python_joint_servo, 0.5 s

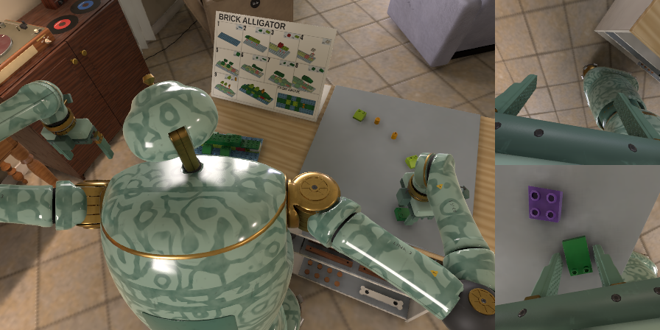R joints 107 137 -91 136 -122 101 55, 237 -511 28, 1 -1 -100, -100 -6 -1, 44. L joints 55 127 -9 140 162 -101 65, 335 353 197, 0 0 -100, 0 -100 0, 110. Torso joints 103. Base. Camera -162 -183 857, 56 11 -82, 5 -99 -11
right.servo_j([1.872, 2.385, -1.587, 2.375, -2.134, 1.762, 0.958])
right.gripper.move(0.044)
left.servo_j([0.956, 2.210, -0.156, 2.436, 2.828, -1.761, 1.133])
left.gripper.move(0.110)
torso.move(0.103)
base.move(0.000, 0.000, 0.000)

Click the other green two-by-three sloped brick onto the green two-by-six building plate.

right.servo_j([1.870, 2.388, -1.585, 2.376, -2.133, 1.762, 0.957])
right.gripper.move(0.000)
